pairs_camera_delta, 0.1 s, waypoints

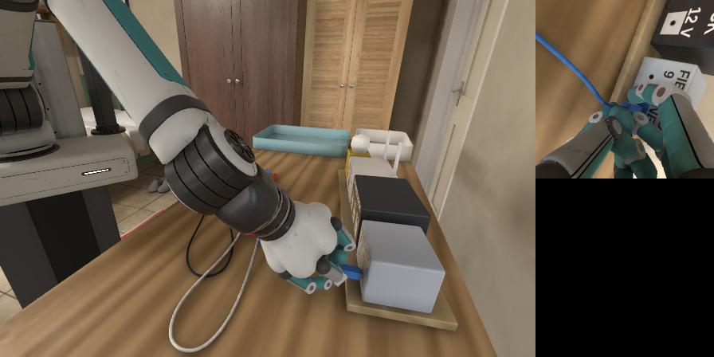R 106 133 389, 64 56 52, 68 -8 -73, 22, tips 0 32 90, 19 -7 146, -2 -10 125, 8 -13 108, -11 -6 146. Base. Camera 1162, 1 -92 -40

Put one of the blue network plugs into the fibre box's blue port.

position x=-1 y=+0 z=+1 rotation rx=-8.8 ry=-3.6 rz=+0.6 grip=+8 thumb thumb_x=+0 thumb_y=-4 thumb_z=+10 index index_x=+0 index_y=+0 index_z=+0 middle middle_x=-10 middle_y=-6 middle_z=-15 ring ring_x=+5 ring_y=-3 ring_z=-14 little little_x=-11 little_y=+5 little_z=+0 | base forward=+0 left=+1 turn_left=+0.0
